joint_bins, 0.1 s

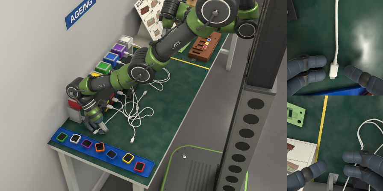R joints 1 -24 123 -39 -88 -100, 337 -290 157, 8 1 -100, -15 99 0, 22, tips 0 -20 130, 12 19 131, -12 19 131. L joints 0 31 32 -16 -102 -21, 514 251 3, -5 2 -100, -92 39 6, 26, tips 0 22 129, 12 -21 131, -12 -21 130. Torso joints 827. Base. Camera 36 1174 1292, 19 -67 -72, -96 -27 0

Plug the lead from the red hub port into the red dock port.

128 128 128 128 128 128 44 128 128 128 128 128 128 128 128 128 128 128 127 128 128 128 54 128 128 128 128 128 128 128 128 128 128 128 128 128
